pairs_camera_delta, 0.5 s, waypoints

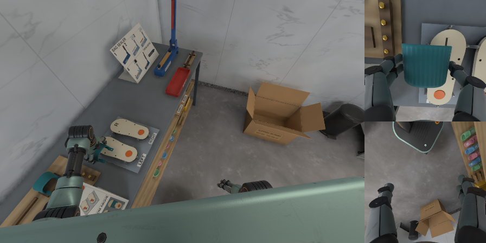R 222 328 648, -1 49 87, -63 -68 37, 126, tips 0 -75 146, 12 74 147, -12 74 147. L -448 162 805, -18 48 86, 33 -79 51, 88, tips 0 54 146, 12 -51 147, -12 -50 147. Base. Camera 1678, 0 -54 -84

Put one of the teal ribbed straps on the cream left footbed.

R: position x=+0 y=+0 z=+1 index index_x=+0 index_y=+0 index_z=+0 middle middle_x=+0 middle_y=+0 middle_z=+0 | L: position x=+36 y=-32 z=+38 rotation rx=+0.1 ry=+0.0 rz=+0.1 grip=-15 thumb thumb_x=+0 thumb_y=-15 thumb_z=+0 index index_x=+0 index_y=+11 index_z=+0 middle middle_x=+0 middle_y=+11 middle_z=+0 | base forward=+0 left=+0 turn_left=+0.0
